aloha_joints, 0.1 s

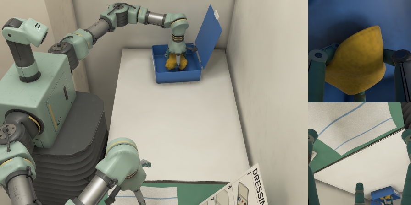R joints 95 59 -73 117 -111 117 77, 417 -241 160, 2 24 -97, -59 79 18, 142, tips 0 -82 147, 71 41 146, -71 41 147. L joints 97 72 -101 78 -119 103 -102, 465 556 25, 0 0 -100, 25 -97 0, 32, tips 0 22 147, 21 -12 146, -22 -13 146. Torso joints 246. Base. Camera 567 -754 1049, -12 70 -70, 99 16 0
[1.690, 1.251, -1.767, 1.359, -2.078, 1.805, -1.783, 0.23, 0.000, 0.022, 0.147, 0.021, -0.012, 0.146, -0.022, -0.013, 0.146, 1.664, 1.022, -1.273, 2.039, -1.933, 2.036, 1.343, 1.00, 0.000, -0.082, 0.147, 0.071, 0.041, 0.146, -0.071, 0.041, 0.147, 0.246, 0.000, 0.000, 0.000]

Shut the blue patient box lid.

[1.690, 1.251, -1.767, 1.359, -2.079, 1.805, -1.783, 0.33, 0.000, 0.034, 0.150, 0.031, -0.017, 0.149, -0.031, -0.019, 0.149, 1.664, 1.022, -1.273, 2.039, -1.933, 2.036, 1.343, 1.00, 0.000, -0.082, 0.147, 0.071, 0.041, 0.147, -0.071, 0.041, 0.147, 0.246, 0.000, 0.000, 0.000]
